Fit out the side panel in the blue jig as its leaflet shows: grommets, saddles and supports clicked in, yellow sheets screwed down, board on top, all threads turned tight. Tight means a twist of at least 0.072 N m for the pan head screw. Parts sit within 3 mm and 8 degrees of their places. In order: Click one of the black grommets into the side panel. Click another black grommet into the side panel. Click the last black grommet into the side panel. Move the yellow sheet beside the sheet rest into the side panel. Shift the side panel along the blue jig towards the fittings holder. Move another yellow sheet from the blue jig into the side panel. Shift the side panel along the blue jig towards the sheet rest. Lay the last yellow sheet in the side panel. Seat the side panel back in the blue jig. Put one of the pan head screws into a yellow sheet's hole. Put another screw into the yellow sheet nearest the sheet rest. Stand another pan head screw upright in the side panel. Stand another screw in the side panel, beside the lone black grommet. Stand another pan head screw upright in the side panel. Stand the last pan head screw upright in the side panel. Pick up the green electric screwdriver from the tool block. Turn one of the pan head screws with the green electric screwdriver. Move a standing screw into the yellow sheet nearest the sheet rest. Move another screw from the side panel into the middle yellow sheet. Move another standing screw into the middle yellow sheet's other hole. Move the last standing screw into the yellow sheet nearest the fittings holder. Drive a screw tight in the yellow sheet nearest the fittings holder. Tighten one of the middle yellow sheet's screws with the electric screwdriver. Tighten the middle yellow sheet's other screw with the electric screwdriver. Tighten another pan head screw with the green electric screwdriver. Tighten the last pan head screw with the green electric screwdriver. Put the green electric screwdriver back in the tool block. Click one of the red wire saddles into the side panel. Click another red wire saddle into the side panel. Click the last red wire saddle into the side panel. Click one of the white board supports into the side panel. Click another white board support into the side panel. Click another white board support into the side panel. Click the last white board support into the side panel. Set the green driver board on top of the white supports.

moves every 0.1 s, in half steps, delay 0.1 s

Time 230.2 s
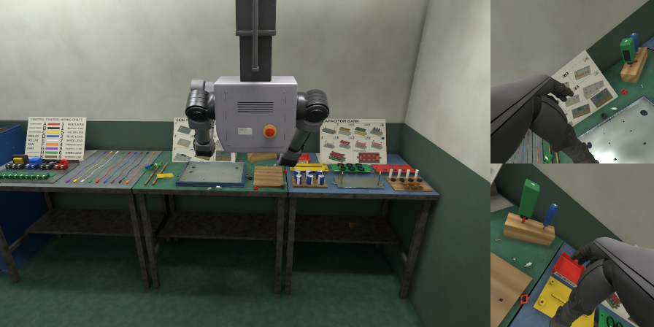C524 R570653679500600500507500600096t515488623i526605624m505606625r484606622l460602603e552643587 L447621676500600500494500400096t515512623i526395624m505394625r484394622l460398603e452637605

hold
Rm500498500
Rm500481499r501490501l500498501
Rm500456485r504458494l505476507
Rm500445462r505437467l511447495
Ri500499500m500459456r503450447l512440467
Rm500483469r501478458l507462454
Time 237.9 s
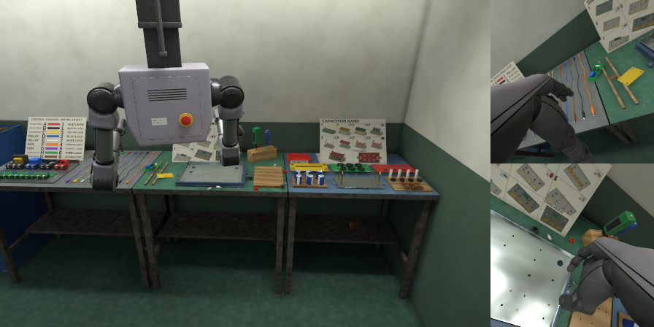C524 R486661662495597476523525594025t514519624i523574625m505544574r489540566l473537560e483638579 L336651621500600500520500402096t515512623i526395624m505394625r484394622l460398603e359643530

R565576480522520493500
R568578478523520492500
R568578477523520492500
R566580476522518493500
R550572484518514494500
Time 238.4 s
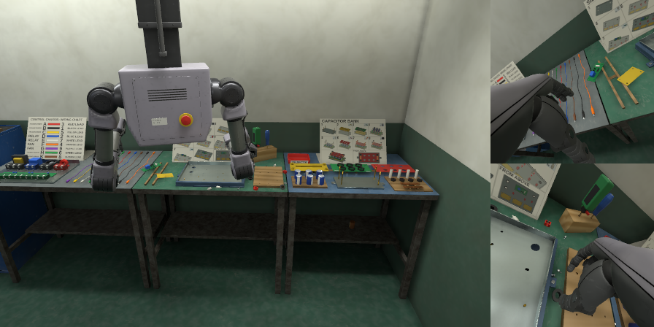C524 R505683657499600497541503591025t514519624i523574625m505544574r489540566l473537560e498644557 L336651621500600500520500402096t515512623i526395624m505394625r484394622l460398603e359643530

R530562489511510497500
R512536495
hold
R502500501502500499500
hold
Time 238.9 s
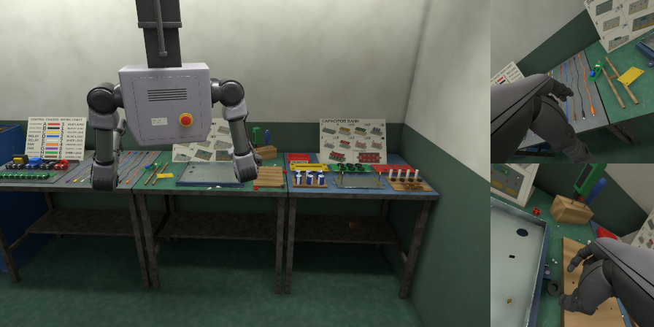C524 R511693655501600504546496588025t514519624i523574625m505544574r489540566l473537560e502644550 L336651621500600500520500402096t515512623i526395624m505394625r484394622l460398603e359643530

hold
R495516503
R493532504
R493536504
R495532503
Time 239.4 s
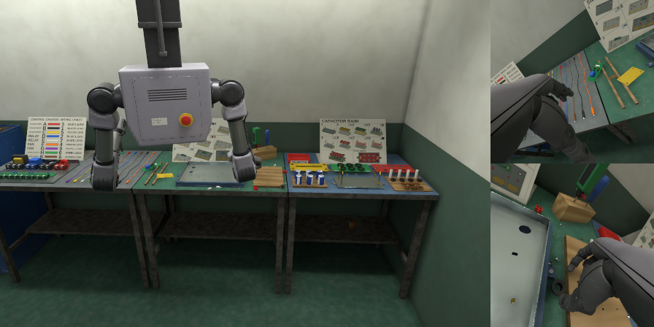C524 R510698656501600504546496588025t514519624i523574625m505544574r489540566l473537560e500644551 L336651621500600500520500402096t515512623i526395624m505394625r484394622l460398603e359643530

R498530501
R500526500
R501516498
hold
Rt501502500i500499500
Rt501505500i500496500
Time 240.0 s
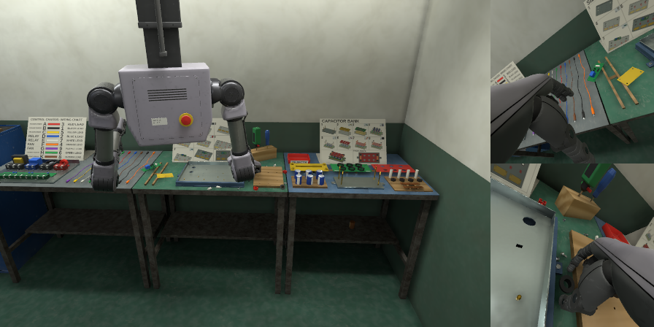C524 R509704657501600504546495588026t514518624i523574625m505544574r489540566l473537560e499644552 L336651621500600500520500402096t515512623i526395624m505394625r484394622l460398603e359643530

R501504498
Ri500496500
R500504500500500500500t501505500i500496500
Ri500496500
Rt501505500i500496500
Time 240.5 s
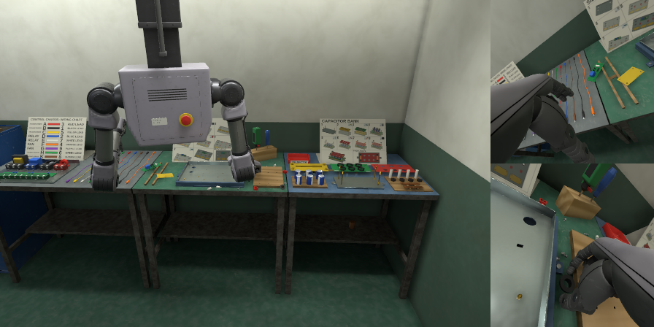C524 R509704656501600504546496589022t514519625i522568625m505544574r489540566l473537560e499644552 L336651621500600500520500402096t515512623i526395624m505394625r484394622l460398603e359643530

Rt501506500i500496500
Ri500496501
Rt501507499i500496500
Rt501508499i500495500
Ri499494500
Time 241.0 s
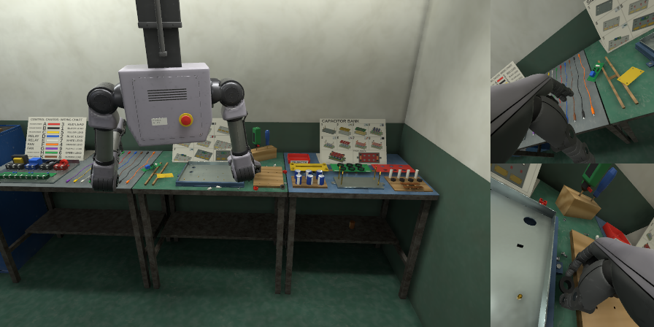C524 R509704656501600504546496589019t514520625i522563626m505544574r489540566l473537560e499644552 L336651621500600500520500402096t515512623i526395624m505394625r484394622l460398603e359643530

Rt501503500i500499500
Rt502510498i500494497m500500499r500500499l500500499
Rt502517497i499489495m500500497r500500497l500500497
Rt503522495i499485494
Rm500500497r500500497l500500497
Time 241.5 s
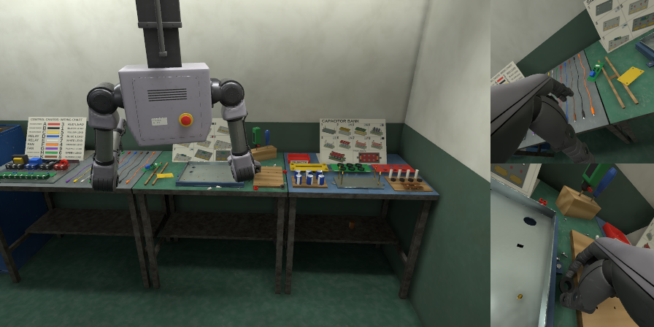C524 R509704656501600504546496589015t514521625i522559625m505544573r489540565l473537558e499644552 L336651621500600500520500402096t515512623i526395624m505394625r484394622l460398603e359643530

R502504499i499486495m500500497r500500497l500500498
Rm500500497r500500497l500500498
Ri499485494m500500497r500500497l500500498
Rm500500497r500501497l500501498
R502502499
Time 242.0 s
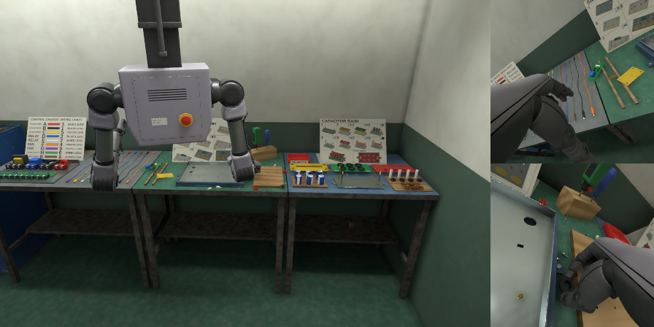C524 R509704656501600504546496589014t514523624i522559625m505544568r489540560l473537554e499644552 L336651621500600500520500402096t515512623i526395624m505394625r484394622l460398603e359643530

R500494500m500500497r500501498l500501498
R500484500
R498468499m500500497r500501498l500501498
R498458499
R500472500
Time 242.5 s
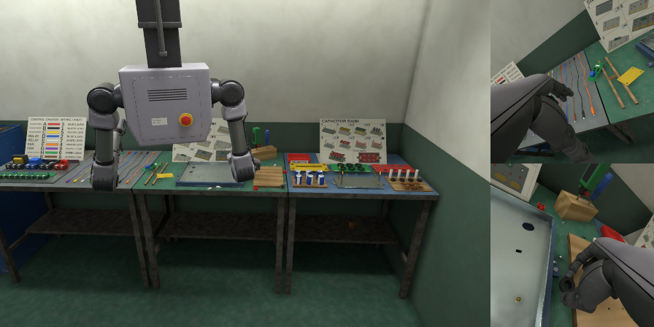C524 R509699656501600504546496588013t513523624i522560625m505544564r488542557l472539551e499644551 L336651621500600500520500402096t515512623i526395624m505394625r484394622l460398603e359643530

hold
R500498500
hold
R498494506500502500500
R486470531498514501500
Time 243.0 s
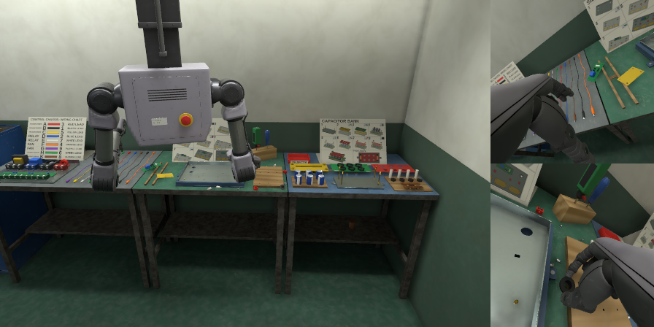C524 R509696656501600504546496588013t513523624i522560625m505544563r488542556l472539551e500644551 L336651621500600500520500402096t515512623i526395624m505394625r484394622l460398603e359643530

R468446558498526501500
R453448577498530501500
R443468582498532501500
R436490580501530498500
R434510572501524496500
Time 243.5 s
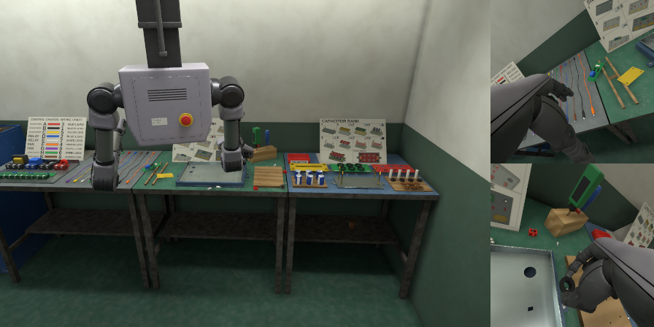C524 R498686674500600502567498574013t513523624i522560625m505544563r488542556l472539551e486641570 L336651621500600500520500402096t515512623i526395624m505394625r484394622l460398603e359643530

R448530550502516499500
R468540529502510499500
R487530509
hold
R502500501
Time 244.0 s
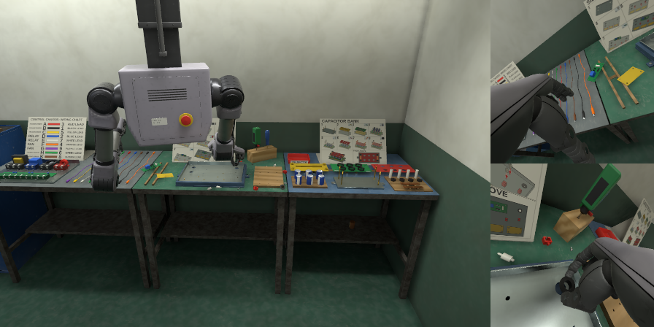C524 R488693684502600503575496566013t513523624i522560625m505544563r488542556l472539551e475634585 L336651621500600500520500402096t515512623i526395624m505394625r484394622l460398603e359643530

R502500501
R502502501t506519495m500501500r500501500l500501500
R502510499
R503520497
R503524497
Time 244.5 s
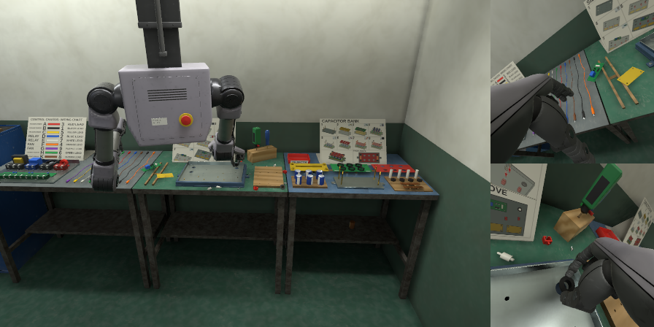C524 R488694684502600503575496566014t515524624i522560625m505545563r488543556l472540551e475634585 L336651621500600500520500402096t515512623i526395624m505394625r484394622l460398603e359643530

R501520498t502514497i499488496
R500512500t501505499i500496499
Rt500499500i500500499
Ri500500499
Rt501499500i500500499
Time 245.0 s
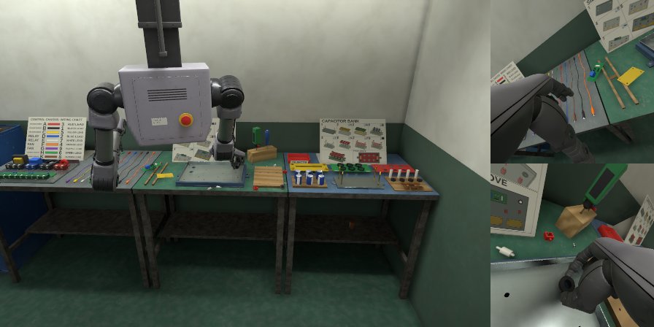C524 R489698684502600503575496566016t514523624i522562625m505545563r488543556l472540551e475634586 L336651621500600500520500402096t515512623i526395624m505394625r484394622l460398603e359643530

Rt501499500i500501500
Rt500496500i500502500
Rt501493500i501508500m500499503r500499503l500499502
Rt501492500i501509500m500499507r500499505l500499504
Rm500498507r500499505l500499504
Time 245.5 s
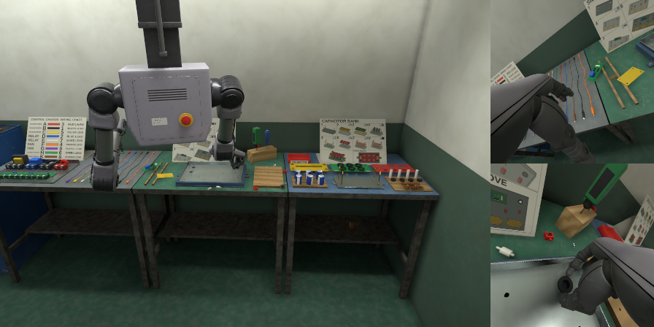C524 R489698683502600503575496566022t515519624i522568625m505544565r488542558l472540552e475634586 L336651621500600500520500402096t515512623i526395624m505394625r484394622l460398603e359643530

Ri500502500m500500506r500499505l500499505
Rm500500504r500499505l500499504
Rt500498501m500500503r500499504l500499504
Rm500500502
Rt500499501
R498500499t500501500
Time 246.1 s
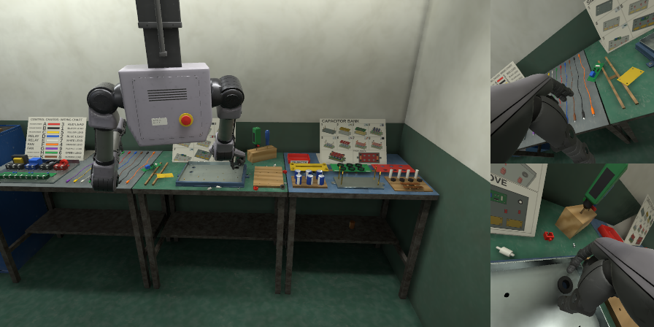C524 R489698684502600503575496566026t515516625i523572625m505543574r489540566l473538560e475634586 L336651621500600500520500402096t515512623i526395624m505394625r484394622l460398603e359643530

R498490499500502500500t500505500i500497501
R500482500502504501500t500509500i500493501
R502484501502510501500t500511500i499490500
R500490500501516498500t500512500i500494500
R500494500501518498500t500510500i500494500
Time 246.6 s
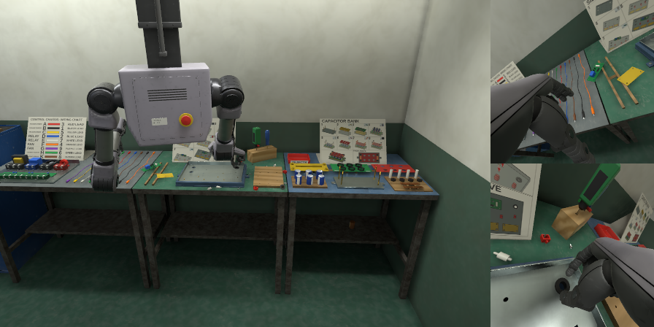C524 R489695683502600504578496563015t515524625i522565626m505543574r489540566l473538560e475634585 L336651621500600500520500402096t515512623i526395624m505394625r484394622l460398603e359643530

R500498500500518500500t500504500i500496500
R500500500500518500500t500501499i500497499
R498500499501518498500t500506498i499493498m500500499r500500499l500500499
R498502499501516498500t500502500i500499500m500500501r500499500l500499500
R500504500500514500500
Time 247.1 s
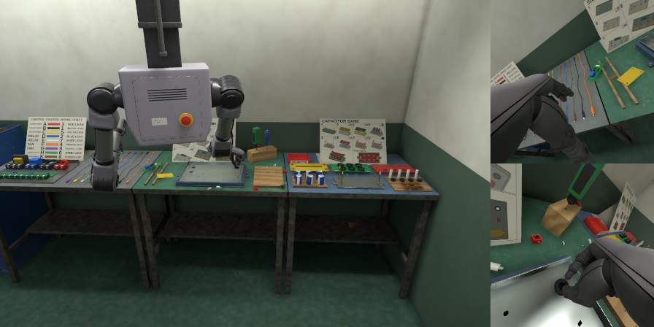C524 R488694683504600504588495547000t515535624i521556625m505543573r489540565l473538559e473631589 L336651621500600500520500402096t515512623i526395624m505394625r484394622l460398603e359643530

R501512498500510500500m500500501r500500501
R501520498
R499520496l500501500
R502520494
R503528490
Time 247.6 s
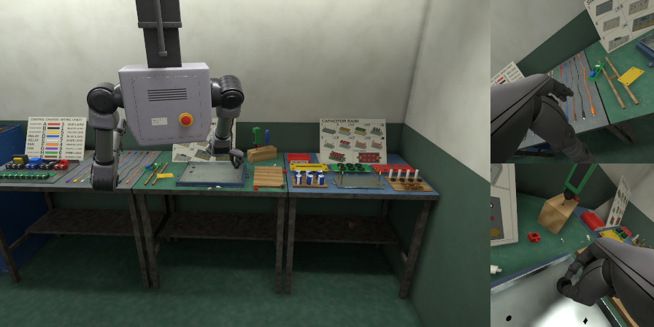C524 R488697683504600504591495542001t514534624i521558626m505543575r489540566l473537560e472629592 L336651621500600500520500402096t515512623i526395624m505394625r484394622l460398603e359643530

R503534488
hold
R504530485t504497501i500502500
R504514486t505495501i501504500
R503492488
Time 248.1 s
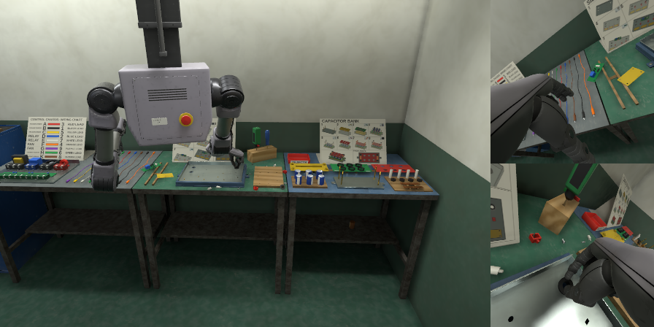C524 R488697684503600504591496542001t513535624i521558626m505543575r489540566l473538560e472629592 L336651621500600500520500402096t515512623i526395624m505394625r484394622l460398603e359643530

R501472496t503494501i501504500
R499458504t500497500i500501500
R498470506t498500500
Ri500499500
R501500498t498501500
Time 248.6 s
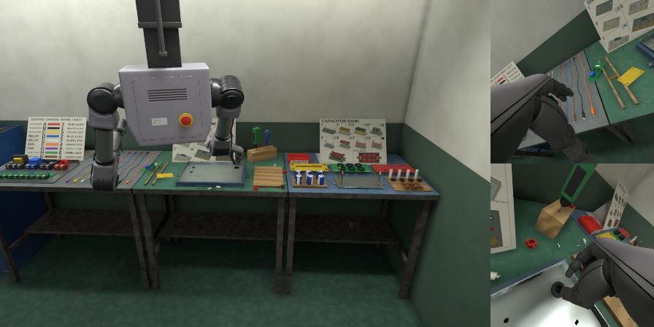C524 R488690683504600504591495542008t517530624i522563625m505543575r489540566l473538560e472630590 L336651621500600500520500402096t515512623i526395624m505394625r484394622l460398603e359643530

hold
Rt500502500i500499500
R500506500t500501500
R500512500t501506499i500495499m500500499r500500499l500500499
R500512500t500501500i500499500r500499500l500499500
R500512500t500501500i500499500r500499500
